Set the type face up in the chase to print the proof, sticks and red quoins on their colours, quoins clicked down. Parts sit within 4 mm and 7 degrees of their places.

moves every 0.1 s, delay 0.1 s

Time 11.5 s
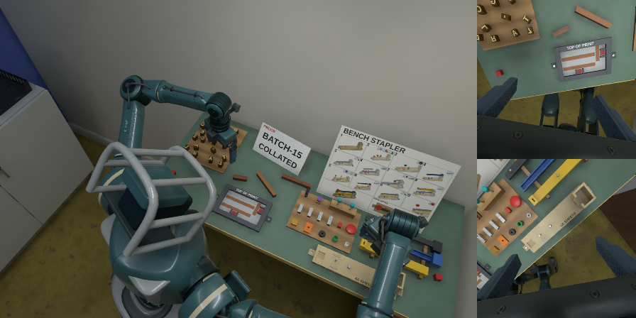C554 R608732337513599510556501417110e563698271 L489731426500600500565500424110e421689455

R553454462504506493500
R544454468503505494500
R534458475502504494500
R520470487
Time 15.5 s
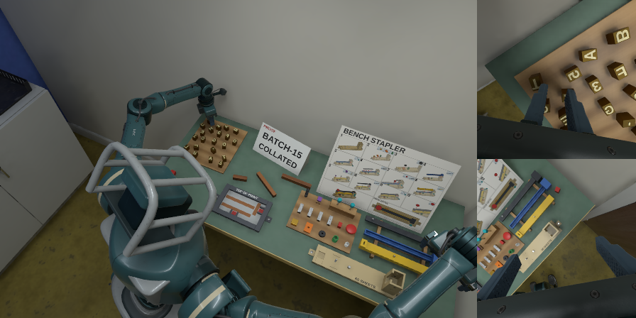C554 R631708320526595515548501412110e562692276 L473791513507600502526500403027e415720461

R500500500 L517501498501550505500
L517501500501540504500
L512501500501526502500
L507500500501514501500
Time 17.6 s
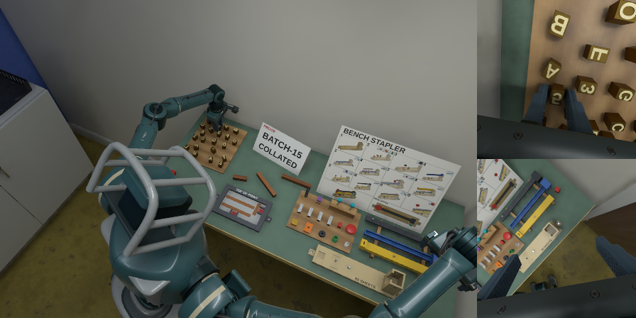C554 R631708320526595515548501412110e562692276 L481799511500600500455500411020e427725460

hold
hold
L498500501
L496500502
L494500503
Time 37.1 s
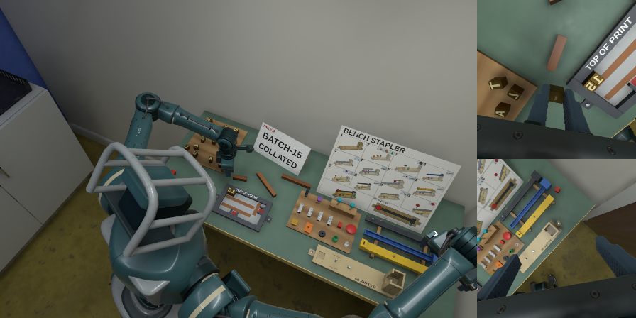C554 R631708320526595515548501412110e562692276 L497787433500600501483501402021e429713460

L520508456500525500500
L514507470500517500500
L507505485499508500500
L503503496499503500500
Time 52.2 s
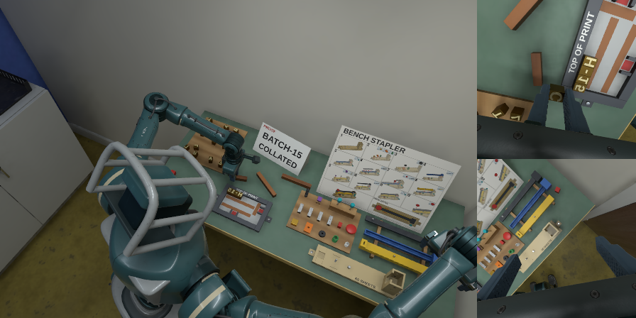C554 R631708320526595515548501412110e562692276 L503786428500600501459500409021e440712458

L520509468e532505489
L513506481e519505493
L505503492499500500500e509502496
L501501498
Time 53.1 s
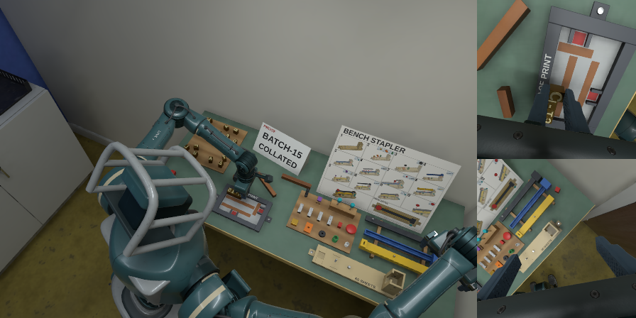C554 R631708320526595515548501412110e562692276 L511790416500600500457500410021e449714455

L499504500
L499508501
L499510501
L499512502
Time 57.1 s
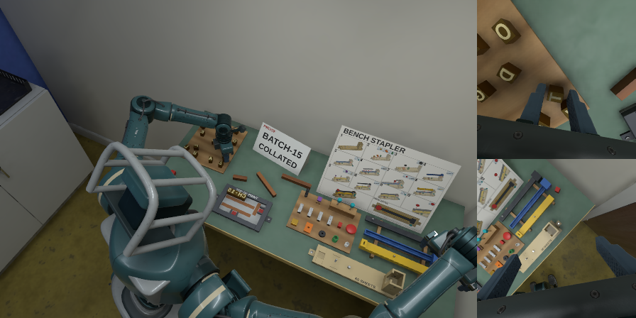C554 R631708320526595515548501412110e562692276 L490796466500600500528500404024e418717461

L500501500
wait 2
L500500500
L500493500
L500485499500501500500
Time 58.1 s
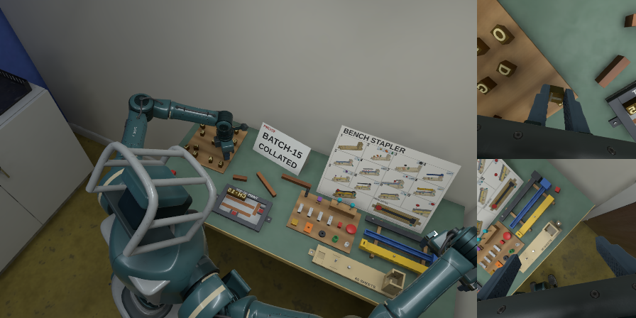C554 R631708320526595515548501412110e562692276 L493786458500600500517500402021e420714461

L528498444500523500500
L529499440500524500500
L530502438500525500500
L529504440500524500500e547500488
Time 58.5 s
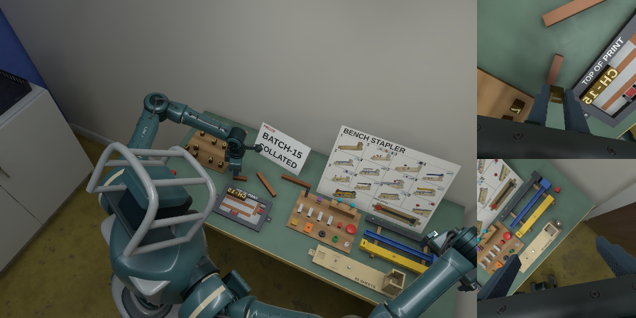C554 R631708320526595515548501412110e562692276 L504786437500600500488500401021e431712460

L526507447500522500500e544502486
L521508456500518500500e537504486
L514508471500511499500e525504489
L508505485500506499500
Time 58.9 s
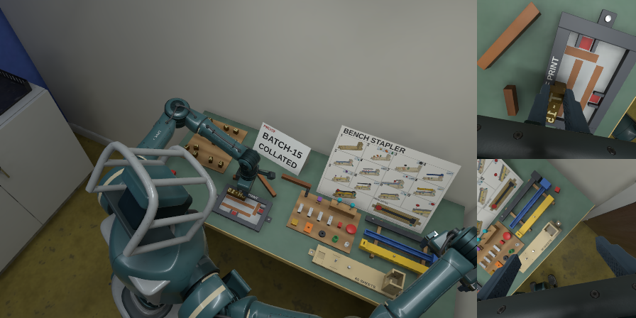C554 R631708320526595515548501412110e562692276 L514789415500600500459500409021e452713453

L503503495
hold
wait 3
L499501501
L499503501
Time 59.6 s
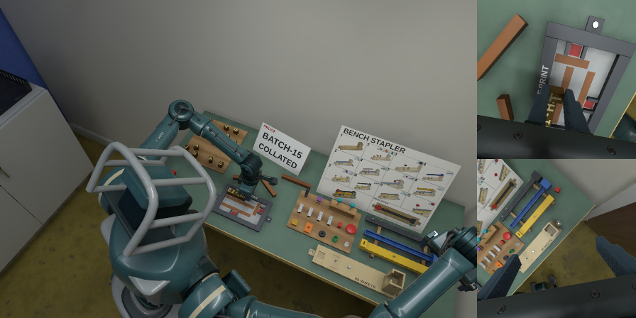C554 R631708320526595515548501412110e562692276 L515790414500600500457500410021e453714453

L500508501
L500511501
L499512502
L498511502
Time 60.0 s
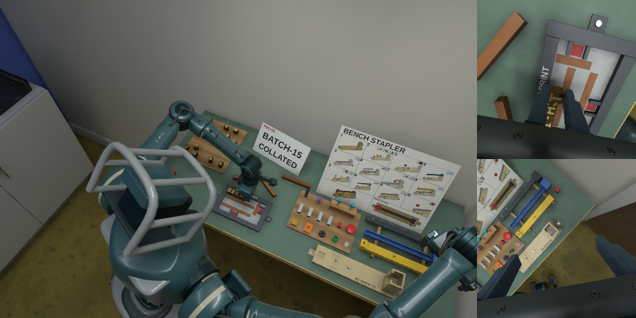C554 R631708320526595515548501412110e562692276 L515793414500600500457500410021e453716453

L498509502
L500506502
hold
hold
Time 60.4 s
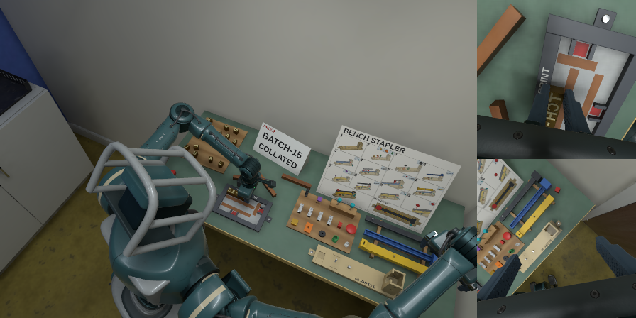C554 R631708320526595515548501412110e562692276 L514797415500600500457500410021e453718453

hold
L500501501500500500510
L500501501500500500506
L500500500
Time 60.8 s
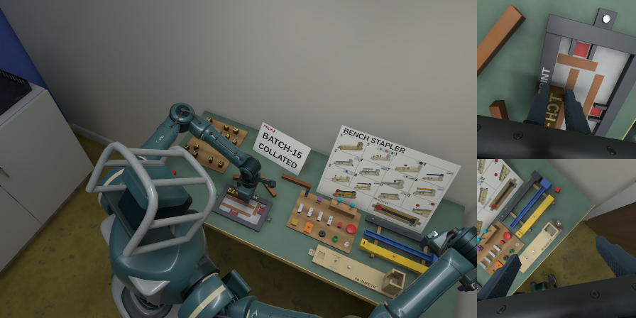C554 R631708320526595515548501412110e562692276 L514797415500600500457500410030e453718453

hold
L500496500
L499489501
L494483508500499500507
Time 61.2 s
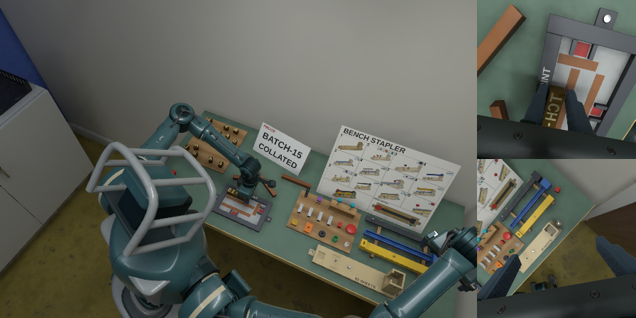C554 R631708320526595515548501412110e562692276 L514796415500600500457500410027e453717453

L486481517500497500500
L475485530500494500500e466490513
L465492542500491500500e451492516
L459499549500490500500e445496514
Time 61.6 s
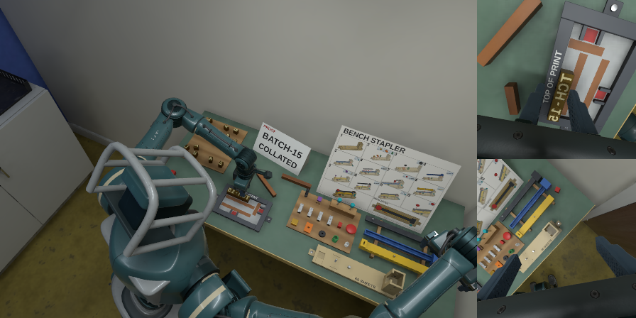C554 R631708320526595515548501412110e562692276 L507789424500600500462500407034e439713458

L457501552500490500500
L457501553500489500500
L457501553500489500500
L460503550500490500500
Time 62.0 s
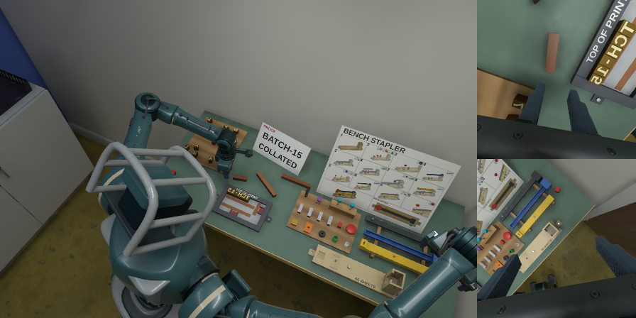C554 R631708320526595515548501412110e562692276 L489789446501600500477500403034e414714461

L465505544500492501500
L474506532500494501500e475500496
L485504519500496500500
L494502509
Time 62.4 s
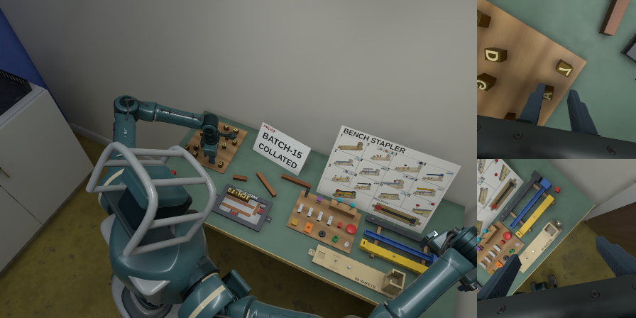C554 R631708320526595515548501412110e562692276 L477791461500600500487500401034e404715460

L498501503
hold
hold
hold
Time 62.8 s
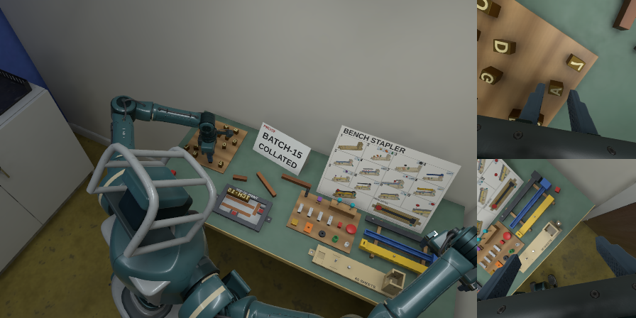C554 R631708320526595515548501412110e562692277 L475791464501600500489500401034e402715459

L500502500
L499505500
L499508500
L500509500
L500508500
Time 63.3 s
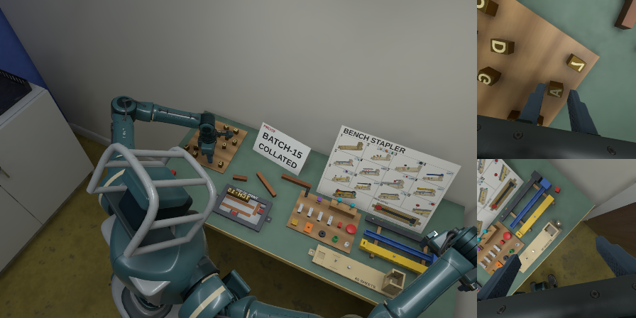C554 R631708320526595515548501412110e562692277 L475794464500600500489500401034e402716459

L500507500
L500504501
L500502501500501500466
hold
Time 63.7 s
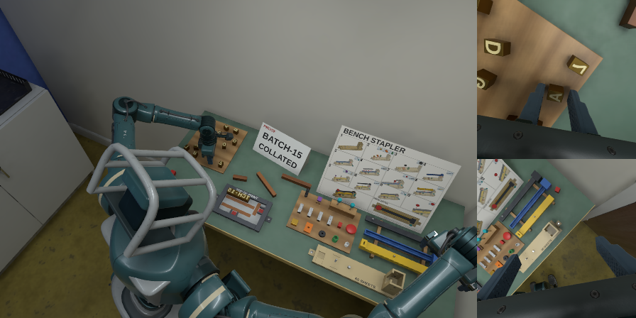C554 R631708320526595515548501412110e562692277 L475796464500600500488500401034e403717460

hold
hold
L500499500
L500493500
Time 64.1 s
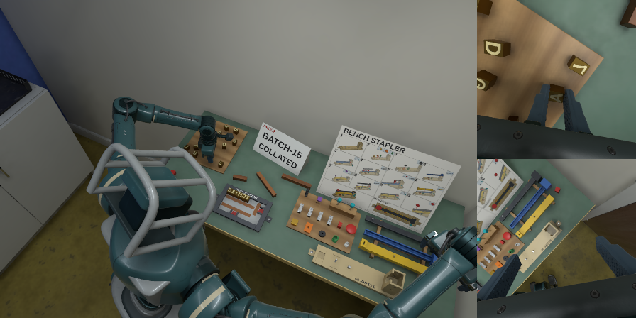C554 R631708320526595515548501412110e562692277 L475796464500600500488500401021e403717460

L501486498
L506478493500501500500
L512474486500502501500
L523480473500505501500
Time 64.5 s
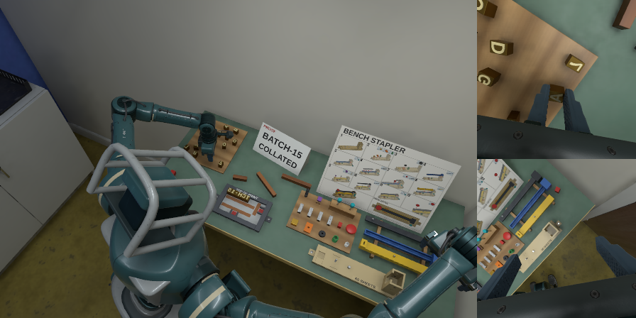C554 R631708320526595515548501412110e562692277 L476790462501600500487500401021e403715460

L532490461500507500500
L539498453500509500500e547492503
L543500450500509500500
L544500448500510500500
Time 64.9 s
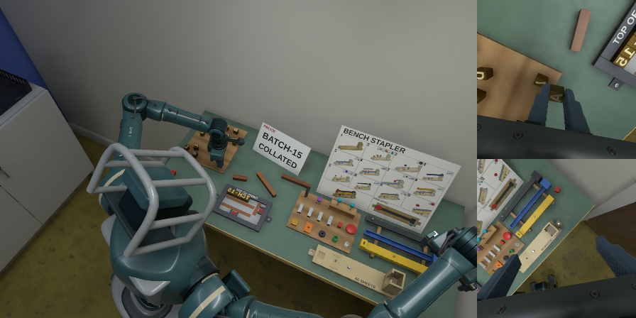C554 R631707320526595515548500412110e562692276 L490786446500600500476500403021e421712461

L545500447500510499500
L544502449500509499500e558501487
L542505451500509500500e558501482
L535508459500507500500e547503482
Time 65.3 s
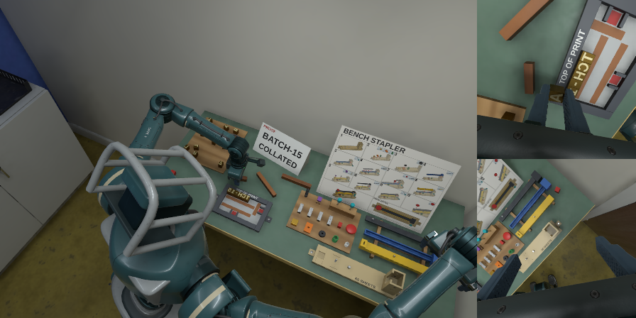C554 R631708320526595515548500412110e562692276 L509786424500600500463500407021e446712456

L526509469500506499500e535505484
L515506483
L507503493
L502502498499500500500
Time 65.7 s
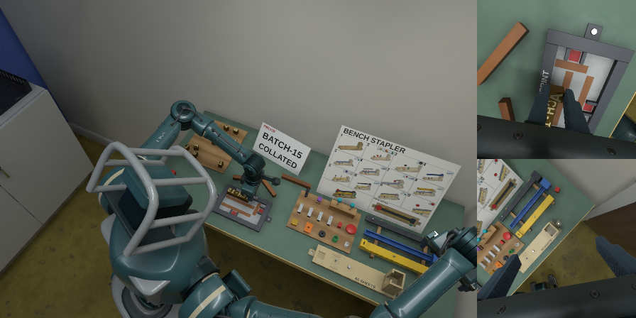C554 R631708320526595515548501412110e562692276 L518789412500600500457501410021e456714451

hold
hold
hold
L499501501
L499503502500501500500
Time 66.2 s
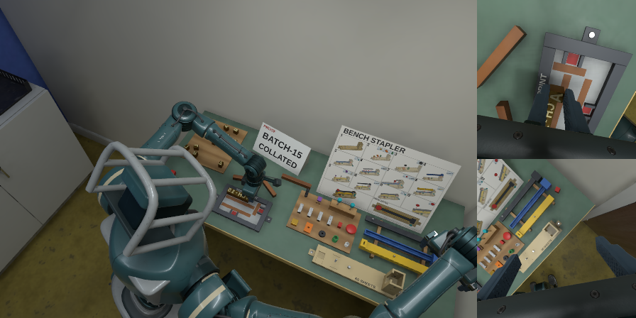C554 R631708320526595515548501412110e562692276 L518790412500600500457500410021e456714451

L499507501
L500511501
L499513502
L499512503
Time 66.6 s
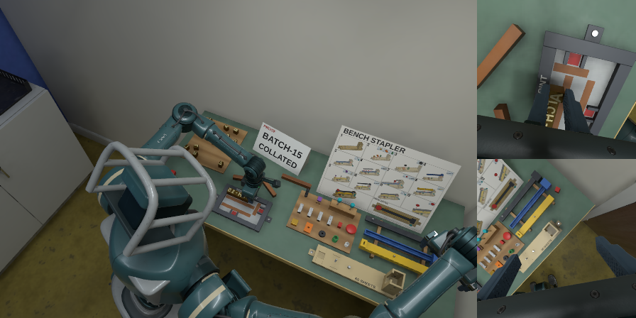C554 R631708320526595515548501412110e562692276 L518794413500600500456500410021e456716451

L499509502
L499506502
L500503501501500500500
hold
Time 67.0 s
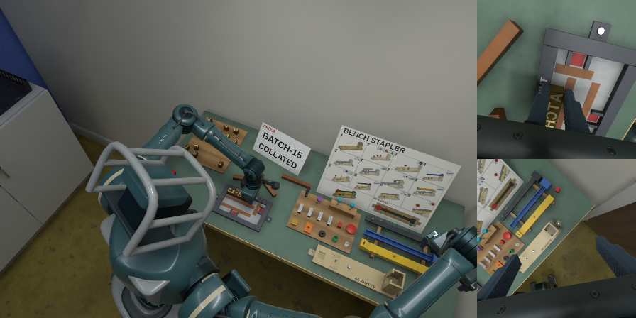C554 R631708320526595515548501412110e562692276 L517797413500600500456500410021e456718451

hold
L500500501500500500510
L500500501500500500506
hold
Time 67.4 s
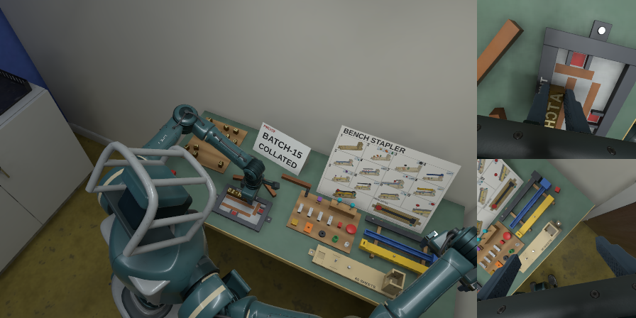C554 R631708320526595515548501412110e562692276 L518797413500600500456500410027e456718451

hold
L500499500
L500493501
L499486504500502500507
L497480514501508501500
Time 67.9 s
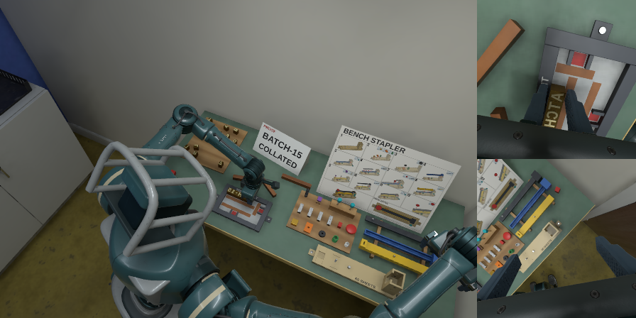C554 R631708320526595515548501412110e562692276 L518795414500600500456500410027e455717452

L495480528502516503500
L492486546503525504500e482489508
L489495559504532505500e479493509
L487499567506536505500e478496509
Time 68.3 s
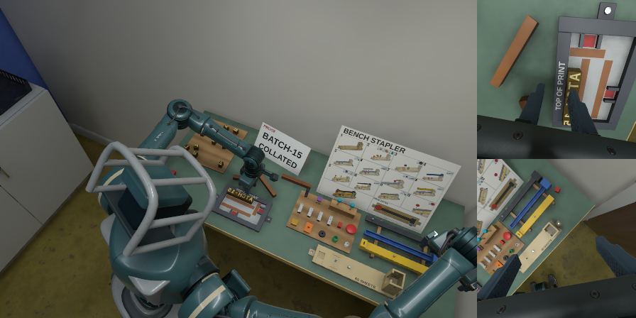C554 R631708320526595515548501412110e562692276 L515788428496600504433500425034e448713455

L487500569507538504500e479497508
L487500570508539504500
L487500569508538503500
L487500569508538501500
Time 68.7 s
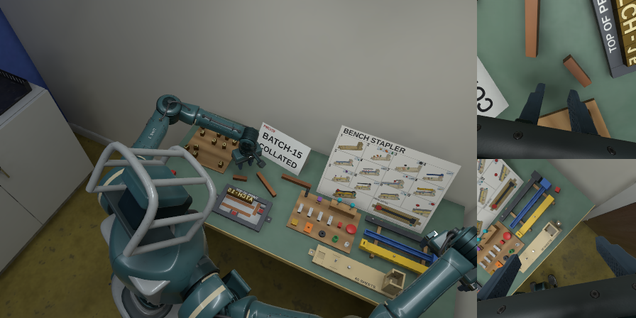C554 R631708320526595515548501412110e562692276 L510788457495599516405500470034e439712458

L487500570508539500500e471502507
L487501569508539499500e472501505
L488501568509538499500
L489503559508533498500
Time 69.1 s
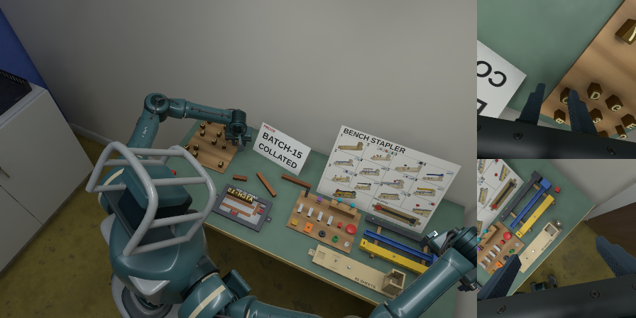C554 R631708320526595515548501412110e562692276 L504789486507596526403501524034e427714460

L491503550506528497500
L494504532504518498500
L497503517502510499500
L500501505
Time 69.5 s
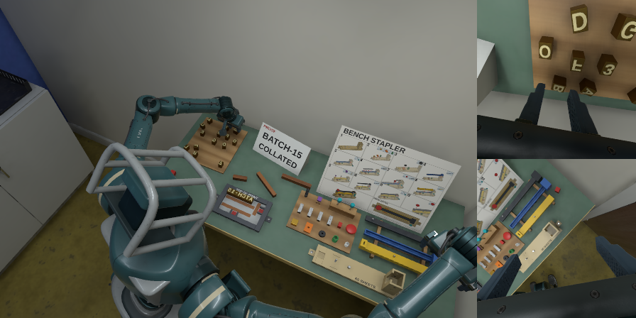C554 R631708320526595515548500412110e562692276 L500790504519594528417500555034e423717461

L500500502
L500500500501500500500
hold
hold
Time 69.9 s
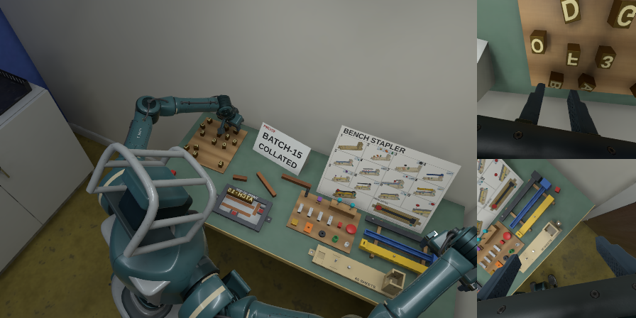C554 R631708320526595515548501412110e562692276 L500790504520594528418500557034e422717461

L502503499500499500500
L503506499
L503510499500499500500
L501511500
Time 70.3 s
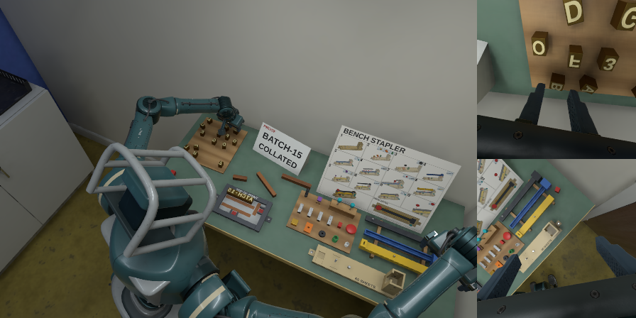C554 R631708320526595515548501412110e562692276 L501792504519594529417500556034e424718461

L500510500
L500508500
L500505500
L500503500500500500466
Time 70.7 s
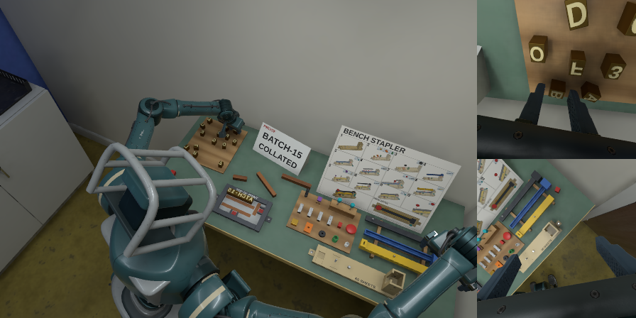C554 R631708320526595515548501412110e562692276 L501796504519594529417500556034e424720461

hold
hold
hold
L500499500
